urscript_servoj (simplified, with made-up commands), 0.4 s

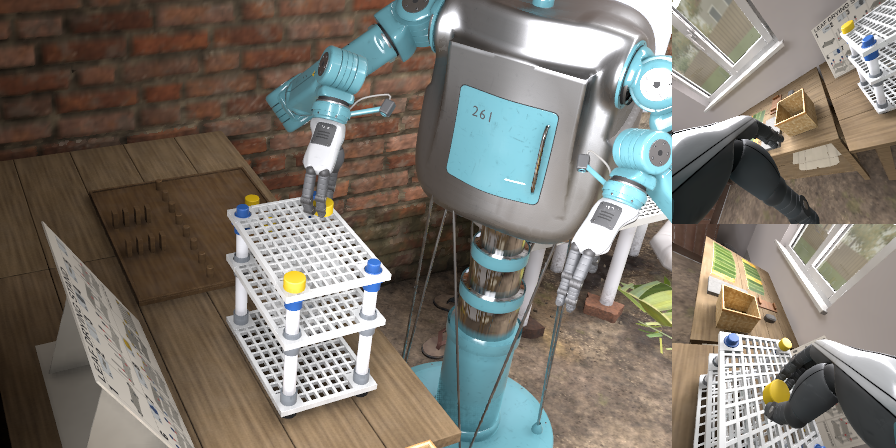R joints 54 30 -38 117 41 -100 37, 493 -145 333, -3 1 -100, 97 26 -3, 28, tips 15 23 124, 21 67 126, 4 66 125. L joints 20 43 -6 144 38 -107 38, 387 272 310, 0 0 -100, -100 0 0, 96, tips 15 12 123, 21 -106 124, 4 -106 125. Torso joints 356. Base. Camera 1481 523 1037, -71 -46 -53, -58 81 7
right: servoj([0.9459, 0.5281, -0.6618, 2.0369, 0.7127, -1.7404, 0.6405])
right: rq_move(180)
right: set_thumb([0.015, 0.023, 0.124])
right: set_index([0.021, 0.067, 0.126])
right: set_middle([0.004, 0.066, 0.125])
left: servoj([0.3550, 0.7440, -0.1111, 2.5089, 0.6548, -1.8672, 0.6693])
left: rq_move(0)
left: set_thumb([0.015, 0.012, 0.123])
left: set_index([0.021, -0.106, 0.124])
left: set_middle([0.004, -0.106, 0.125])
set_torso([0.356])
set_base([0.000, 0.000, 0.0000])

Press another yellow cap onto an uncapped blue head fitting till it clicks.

right: servoj([1.0488, 0.2835, -0.7961, 1.7967, 0.6956, -1.6183, 0.4987])
right: rq_move(220)
right: set_thumb([0.016, 0.032, 0.122])
right: set_index([0.021, 0.060, 0.124])
right: set_middle([0.004, 0.065, 0.125])
left: servoj([0.3550, 0.7433, -0.1107, 2.5097, 0.6556, -1.8675, 0.6700])
